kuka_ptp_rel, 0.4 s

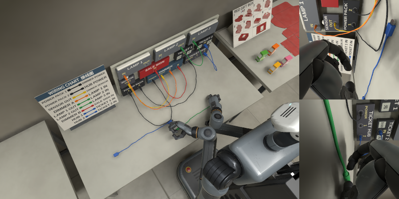R joints -12 14 -47 103 -68 -87 41, 409 -190 9, 11 -77 -62, 97 -5 23, 10, tips 17 28 108, 26 65 109, 6 44 75, -13 40 67. L joints -24 18 -46 127 -72 -88 26, 355 227 105, 11 78 -61, -98 -3 -22, 11, tips 17 -27 107, 26 -65 109, 6 -44 75, -13 -40 66. Torso joints 641. Base. Camera 122 504 1279, 37 -22 -90, -50 -86 0

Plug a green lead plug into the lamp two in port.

R: PTP_REL {A1 -0.05, A2 -0.25, A3 -0.32, A4 -0.84, A5 -0.29, A6 0.01, A7 0.73}
L: PTP_REL {A1 0.05, A2 -0.04, A3 0.02, A4 -0.05, A5 0.03, A6 0.00, A7 -0.04}
L: GRIP(10.6)
